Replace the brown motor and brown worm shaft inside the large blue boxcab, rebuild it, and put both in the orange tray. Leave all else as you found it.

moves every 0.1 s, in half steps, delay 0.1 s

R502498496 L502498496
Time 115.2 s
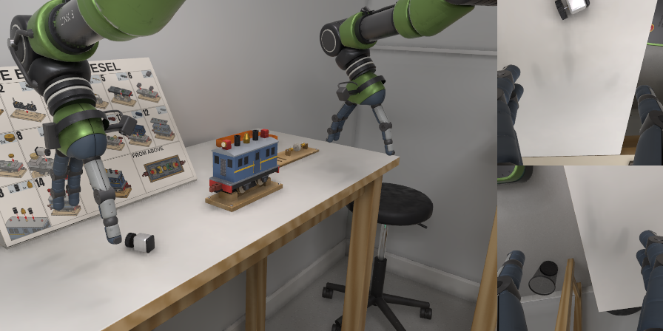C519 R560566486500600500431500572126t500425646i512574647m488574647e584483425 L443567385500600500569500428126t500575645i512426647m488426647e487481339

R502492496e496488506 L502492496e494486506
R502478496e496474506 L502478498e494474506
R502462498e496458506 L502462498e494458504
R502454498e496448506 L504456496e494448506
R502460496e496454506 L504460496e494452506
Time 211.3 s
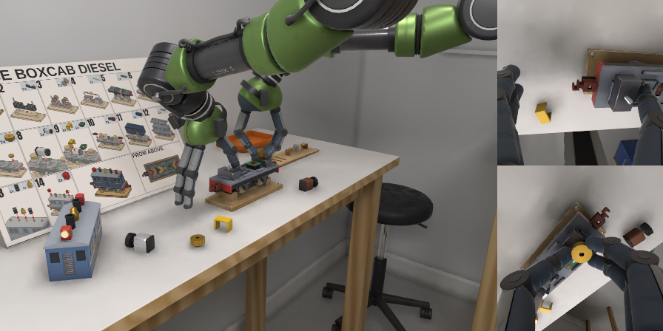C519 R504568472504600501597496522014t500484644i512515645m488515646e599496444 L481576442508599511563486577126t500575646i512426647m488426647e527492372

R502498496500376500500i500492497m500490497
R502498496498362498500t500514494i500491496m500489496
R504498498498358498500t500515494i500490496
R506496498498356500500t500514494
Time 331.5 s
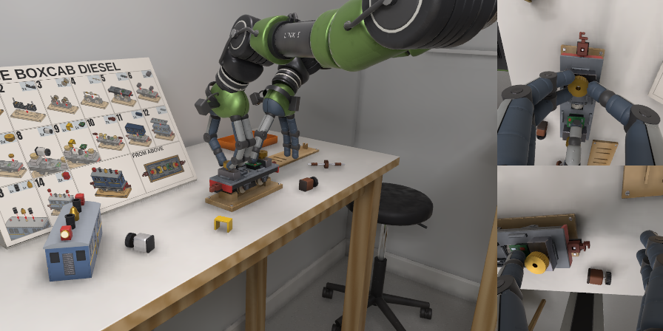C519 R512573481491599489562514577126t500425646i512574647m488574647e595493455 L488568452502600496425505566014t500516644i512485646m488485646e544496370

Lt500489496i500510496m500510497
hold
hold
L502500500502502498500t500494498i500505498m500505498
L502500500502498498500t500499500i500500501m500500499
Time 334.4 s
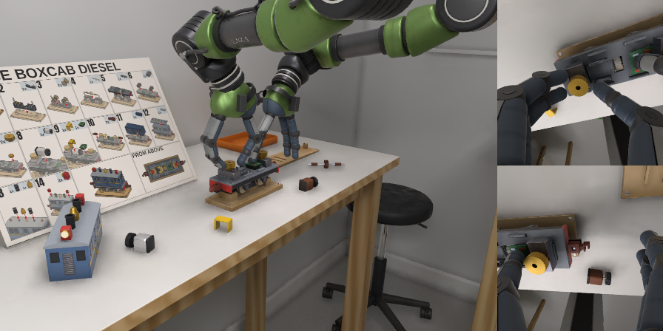C519 R512573481491599489562514577126t500425645i512574647m488574647e595493455 L489568452496600497584506555029t500524645i512478646m488478646e531490380

L498500504500358500500
L498500502502362502500
L498500500502376502500
L500500496502398502500
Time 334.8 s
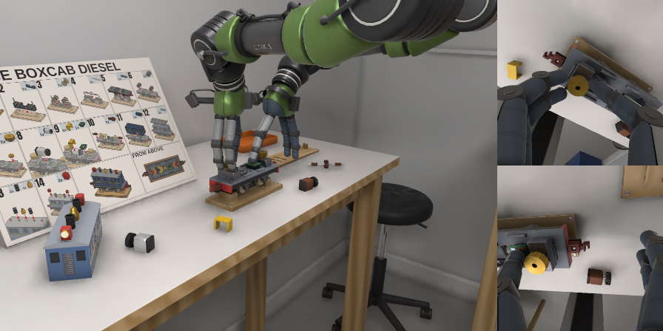C519 R512573481491599489562514577126t500425645i512574647m488574647e595493455 L489568452500600494511506599029t500524645i512478646m488478646e539495371

L500500498502436502500
hold
hold
hold
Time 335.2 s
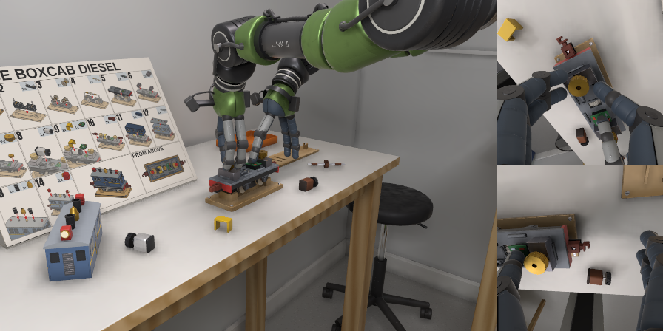C519 R512573481491599489562514577126t500425645i512574647m488574647e595493455 L488568452502600496465504594029t500524645i512478646m488478646e543497368

Rt500514505
Lt500497500i500504500m500504500
hold
Li500504500m500504500
Lt500497500i500504500m500504500
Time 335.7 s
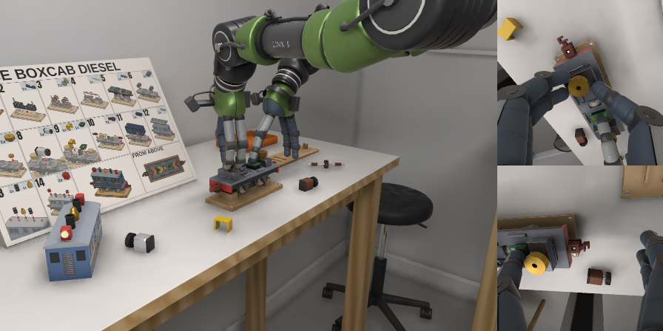C519 R512573481491599489562514577126t500425645i512574647m488574647e595493455 L488568452501600496465504594025t500522645i512480646m488480646e543497368

Lt500497500
Lt500497500
Lt500499500
Lt500489496i500509497m500510497
Lt500480490i500517493m500517493
Lt500478489i500518492m500518492
L502498500500504500500t500480491i500517493m500517493
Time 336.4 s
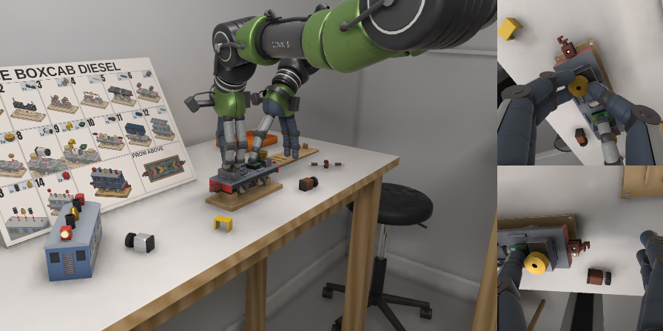C519 R512573481491599489562514577126t500425645i512574647m488574647e595493455 L488568452501600496465504594014t500517644i512485646m488485646e543497368

L502498500500530500500t500482492i500516494m500515494
L502496502500562500500
L502498502498598500500t500483493m500514495
L504498502500624500500
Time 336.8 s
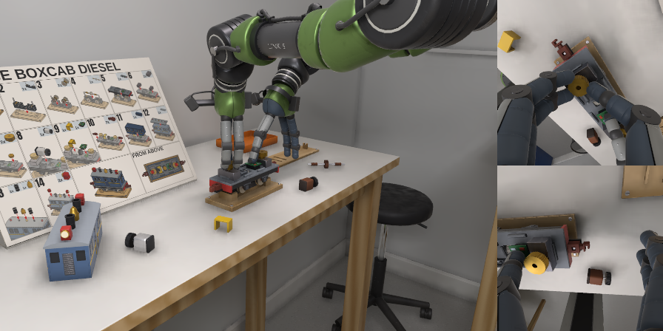C519 R512573481491599489562514577126t500425645i512574647m488574647e595493455 L489568452500600495488505599013t500516643i512485646m488486646e542496369

L504498500500638498500t500484493i500515494m500513495
Rt500513505 L504498500502642498500t500484494
L504498498502642498500t500485494i500514494m500512495
L504498498502642498500t500486495i500514495
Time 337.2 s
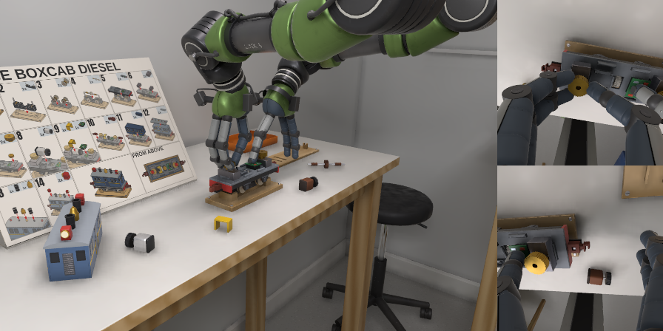C519 R512573481491599489562514577126t500425646i512574647m488574647e595493455 L489568452496600496565506576013t500516644i512485646m488486646e535493375

L504498496500642498500i500513495m500511496
L504498498498642498500t500487495
L502498496498642500500t500488495i500512495m500510496
L502498496498642500500t500489496
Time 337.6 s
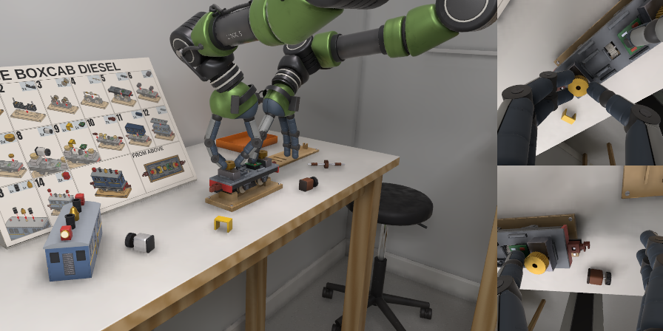C519 R512573481491599489562514577126t500425646i512574647m488574647e595493455 L489568451495600500599505509013t500516644i512485646m488486646e526486386

L502498496498642500500i500511496m500510496
L500498496498644500500t500490496m500509496
L500500496498644500500
L500500496498644500500i500510496
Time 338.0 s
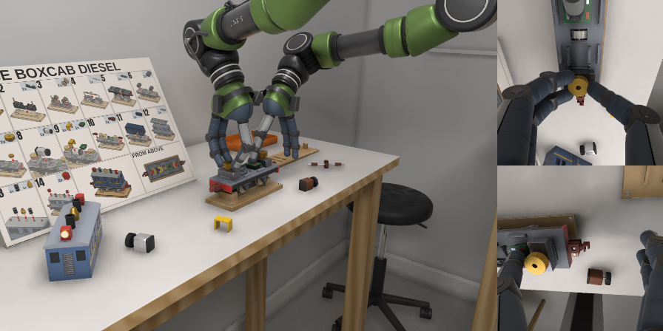C519 R512573481491599489562514577126t500425646i512574647m488574647e595493455 L489568451497600504563505422014t500516644i512485646m488486646e524480395

L498498498498642502500
L498498498498644502500
L498498498498644504500t500489496i500511496m500510496
L498498500500644504500
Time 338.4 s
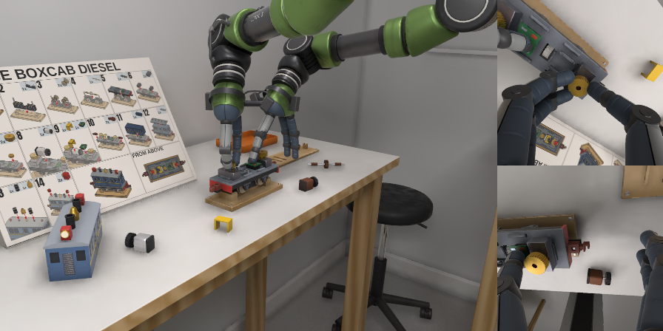C519 R512573481491599489562514577126t500425646i512574647m488574647e596493455 L488568451502600505480505402014t500516644i512485646m488485646e530482395

Rt500514504 L498498500500644504500
L498498502500644502500
L496498502500644502500
L496498502502644502500
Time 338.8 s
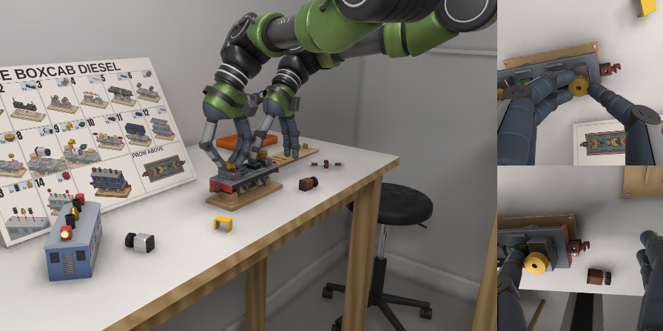C519 R512573481491599489562514577126t500425645i512574647m488574647e595493455 L488568451506600501412506452014t500517644i512486646m488486646e538490385

L498498504502644504500
L498498504504640504500
Rt500513505 L500498502504626504500
L502500500504604504500
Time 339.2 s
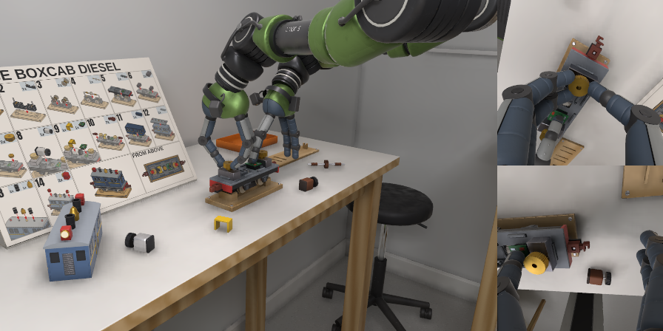C519 R512573481491599489562514577126t500425645i512574647m488574647e595493455 L488568452506600496407507536014t500517644i512485646m488486646e543495374

L502500500504566504500
hold
L500498500
hold
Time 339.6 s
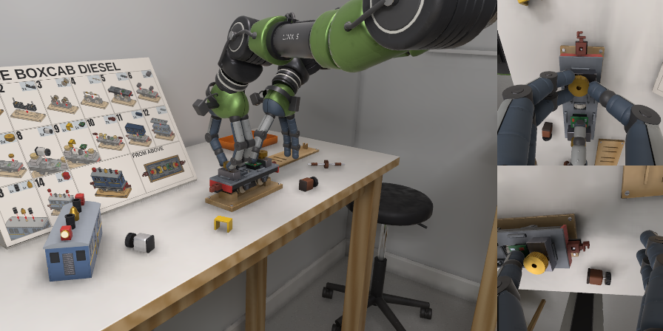C519 R512573481491599489562514577126t500425645i512574647m488574647e595493455 L488568452503600496427505568014t500517644i512486646m488486646e544496369

hold
Rt500514505 L500498500500504500500t500492497i500508497m500507498
L500498500500500500500t500497499i500503499m500502499
L498498500500472500500t500501500i500499500m500499500
L496498500500434500500t500502500i500498500m500498500
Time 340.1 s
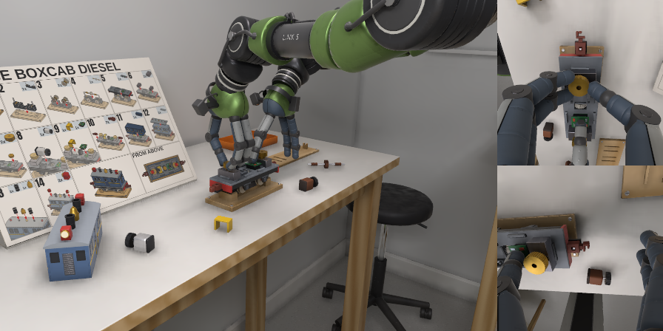C519 R512573481491599489562514577126t500425645i512574647m488574647e595493455 L488568452503600496428505569014t500517644i512485646m488486646e544497369

L496498498500398500500t500503500i500497500m500497500
L498498498500374500500t500503500i500496500m500497500
L500498498500362502500
L502500496498358502500t500501500m500499499
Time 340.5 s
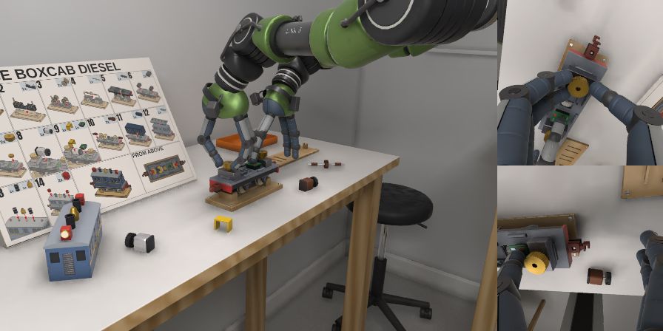C519 R512573481491599489562514577126t500425646i512574647m488574647e595493455 L488568451505600499403506523021t500520644i512482646m488482646e543495374

L502500496498358502500t500501500i500497500m500498500
L502498496498358502500t500501501m500497500
L502498496498358500500t500502501
L502498496498358500500
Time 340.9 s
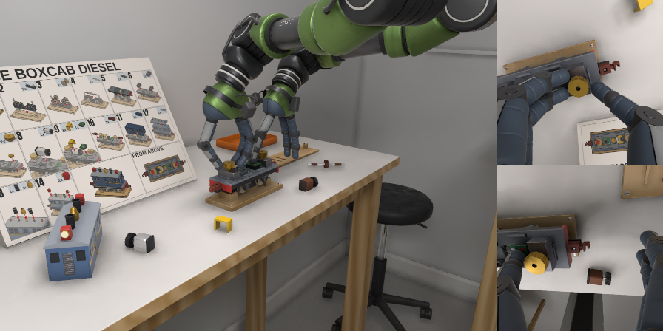C519 R512573481491599489562514577126t500425645i512574647m488574647e595493455 L488568451504600503420505440025t500521645i512479646m488480646e538490385

L504498498500358500500i500499500
L504498500500358500500t500501500
L504498500500358500500
L504498500500358498500
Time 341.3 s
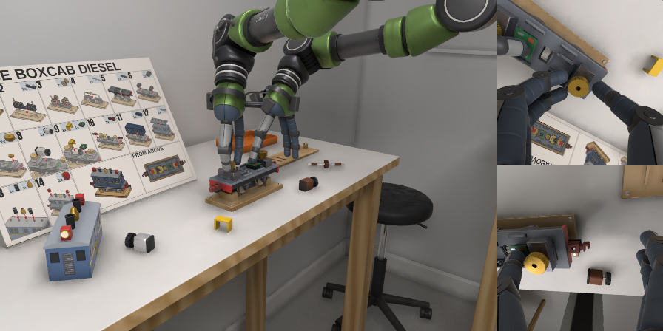C519 R512573481491599489562514577126t500425645i512574647m488574647e595493455 L489568451499600505495505400028t500523645i512478646m488478646e530482395

L504500500500358498500
L504500500500358498500
L502498502500358498500
L502498500500358498500
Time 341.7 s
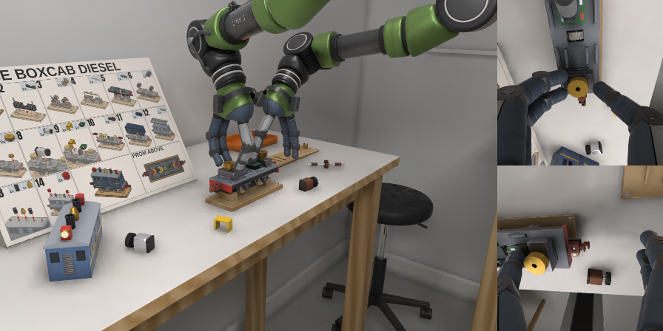C519 R512573481491599489562514577126t500425645i512574647m488574647e595493455 L489568451496600503566505425028t500524645i512478646m488478646e524480395

L502498500500358500500
L502498502500358500500
L502498502502358500500
L500500502502358500500
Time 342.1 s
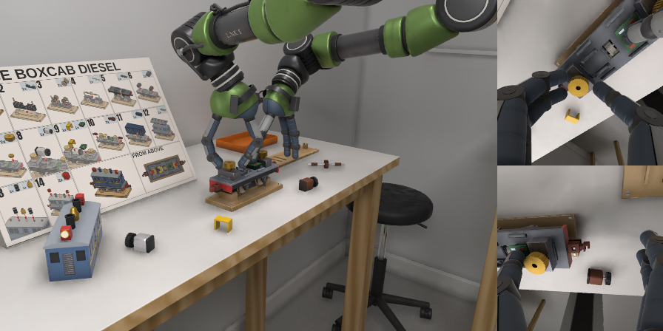C519 R512573481491599489562514577126t500425645i512574647m488574647e595493455 L489568452495600499600505503029t500524645i512478646m488478646e527486386

L500500502502358500500
L498500504502358500500
L498500504502358502500
L498500502502362502500
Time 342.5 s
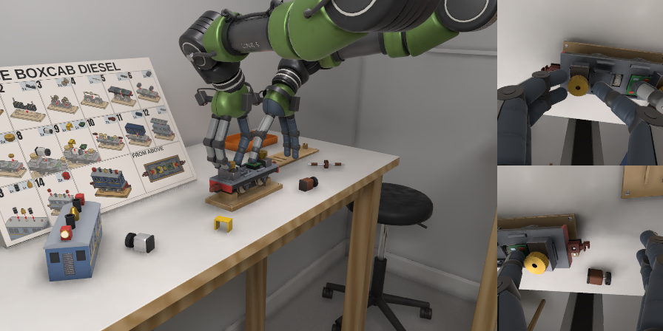C519 R512573481491599489562514577126t500425645i512574647m488574647e595493455 L489568452498600495552505585029t500524645i512478646m488478646e535493375

L498500498502376502500
L500500496502398502500
L500500498502436502500
hold
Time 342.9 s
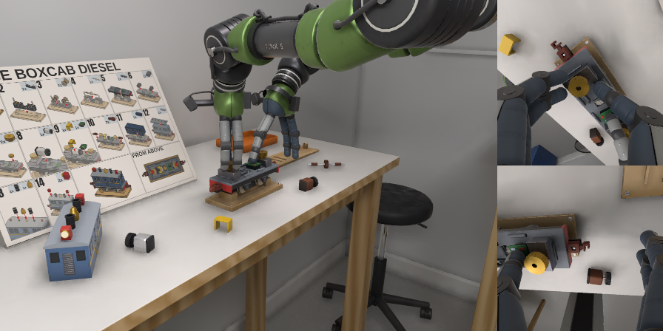C519 R512573481491599489562514577126t500425645i512574647m488574647e595493455 L488568452501600495484505599029t500524645i512478646m488478646e542496369

hold
hold
hold
Lt500495500i500505500m500504500
hold
